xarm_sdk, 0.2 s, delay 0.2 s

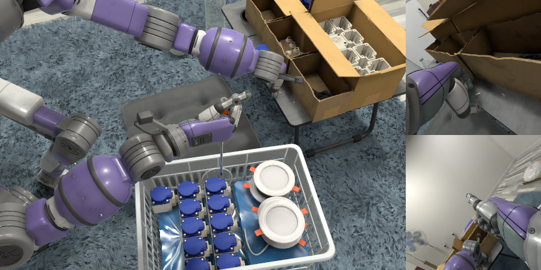R 545 253 578, -9 100 0, 100 9 0, 0, tips 66 95 79, 22 43 69, 5 43 69, -12 40 67. L 567 564 280, 7 2 -100, 19 -98 0, 8, tips 17 -31 106, 18 -63 108, 6 -44 74, -10 -40 66. Camera 751 -225 1166, -29 50 -82, 89 44 -4
right.set_servo_cartesian([544.8, 253.2, 578.4, -32.1, -89.9, -52.9])
right.set_gripper_position(0)
right.move_thumb(66.4, 95.0, 79.2)
right.move_index(22.3, 43.0, 69.1)
right.move_middle(5.0, 43.0, 68.8)
right.move_ring(-11.8, 40.4, 66.5)
left.set_servo_cartesian([567.4, 563.7, 280.0, -179.9, -3.9, 11.0])
left.set_gripper_position(68)
left.move_thumb(17.4, -30.8, 106.5)
left.move_index(17.7, -62.9, 107.9)
left.move_middle(6.4, -44.0, 73.6)
left.move_ring(-9.7, -40.3, 65.6)

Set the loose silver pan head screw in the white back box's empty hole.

right.set_servo_cartesian([545.0, 253.1, 578.6, -56.1, -89.9, -28.9])
right.move_thumb(64.0, 96.0, 79.4)
right.move_index(22.6, 44.4, 66.0)
right.move_middle(5.6, 44.6, 64.4)
right.move_ring(-11.9, 40.9, 63.7)
left.set_servo_cartesian([567.1, 563.8, 269.3, -179.8, -3.9, 11.4])
left.set_gripper_position(73)
left.move_thumb(17.5, -30.6, 106.7)
left.move_index(17.4, -62.7, 107.8)
left.move_middle(6.4, -44.1, 73.8)
left.move_ring(-9.8, -40.3, 65.7)
